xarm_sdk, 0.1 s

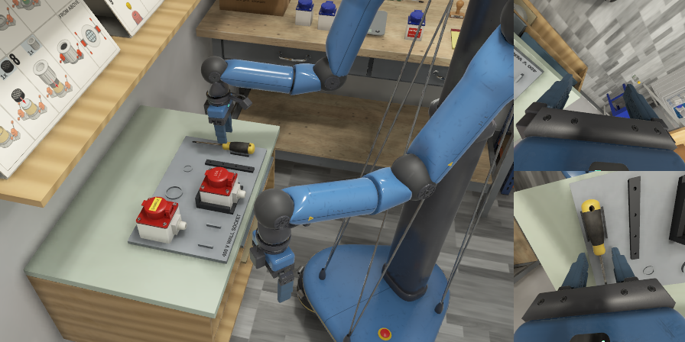R 433 -374 74, -5 5 -100, 66 75 0, 45. L 568 172 123, 0 0 -100, 0 100 0, 94. Base. Camera 868 694 1025, -33 -64 -69, -89 46 -1
right.set_servo_cartesian([433.4, -374.3, 74.4, 179.9, -4.3, 138.4])
right.set_gripper_position(406)
left.set_servo_cartesian([568.1, 172.2, 123.0, 179.8, 0.0, 180.0])
left.set_gripper_position(850)
base.move(0.0, 0.0, 0.0)

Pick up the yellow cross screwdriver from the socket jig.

right.set_servo_cartesian([433.6, -374.3, 74.5, 180.0, -4.2, 138.3])
left.set_servo_cartesian([567.8, 172.5, 123.2, 179.8, 0.0, 180.0])
base.move(-0.1, 0.1, 0.0)
